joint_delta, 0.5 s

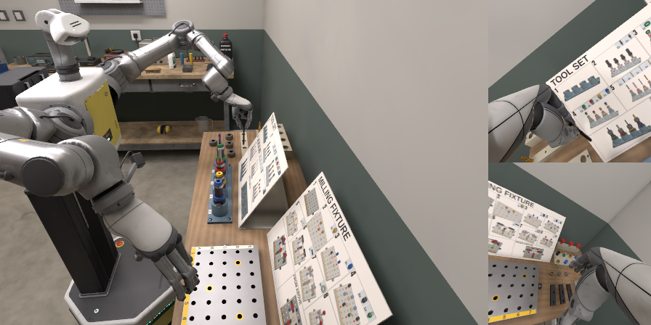R joints 45 133 -61 108 -82 43 -141, 413 -618 294, 0 0 -100, 81 -59 0, 104, tips 9 -10 133, 25 112 135, 7 113 135, -11 113 131. L joints 102 61 -95 109 -116 59 -102, 630 136 206, 7 0 -100, -100 6 -7, 0, tips 17 -40 134, 18 -59 135, 7 -49 68, -11 -47 60. Torso joints 688. Base. Camera 524 -953 735, 8 83 -55, 100 -10 0

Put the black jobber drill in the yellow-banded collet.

R501501501500501501499500 L558376529534518578606501t501489496i502510496m500500500r500500500 B500500500
